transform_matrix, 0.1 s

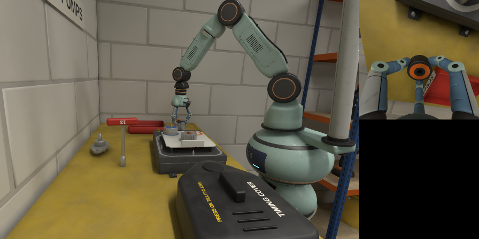R 355 -290 924, 0 0 -100, 97 -24 0, 41, tips 0 -28 145, 25 15 146, -24 15 145. Base. Camera 555 743 1161, -19 -96 -21, -98 18 5
matrix: 0.244 0.970 0.003 0.355 0.970 -0.244 -0.001 -0.290 0.000 0.003 -1.000 0.924; gripper: 0.041; thumb: 0.000 -0.028 0.145; index: 0.025 0.015 0.146; middle: -0.024 0.015 0.145
base: 0.000 0.000 0.000

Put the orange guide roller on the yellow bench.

matrix: 0.244 0.970 0.006 0.355 0.970 -0.244 -0.005 -0.289 -0.004 0.008 -1.000 0.883; gripper: 0.026; thumb: 0.000 0.005 0.126; index: -0.016 -0.009 0.114; middle: 0.016 -0.009 0.114
